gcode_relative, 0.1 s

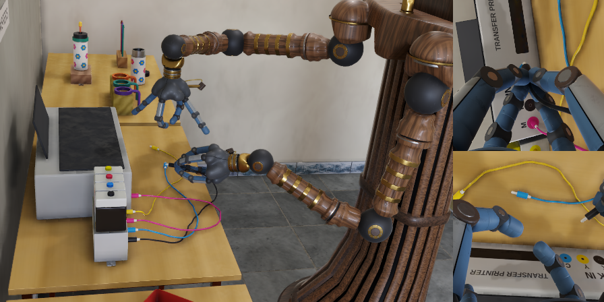R 718 -277 172, 1 0 -100, 70 71 0, 26, tips 0 -23 163, 146 0 158, -1 23 163, -144 0 159. L 710 -132 84, 78 -57 -27, -57 -46 -69, 1, tips 0 12 179, 9 0 177, 0 -9 180, -11 0 179. Base. Camera 1213 1594 959, -33 -85 -41, -94 32 9

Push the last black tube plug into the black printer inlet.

T1 G91 G1 X0.0 Y0.0 Z0.0 A0.0 B0.0 C0.0 S26.2
T2 G91 G1 X7.9 Y12.0 Z0.4 A-0.2 B-0.2 C4.0 S0.6
T2 M100 (thumb) 0.0 -1.0 -0.6
T2 M100 (index) -1.0 0.0 -0.5
T2 M100 (middle) 0.0 1.1 -1.0
T2 M100 (ring) 1.0 0.1 -1.0
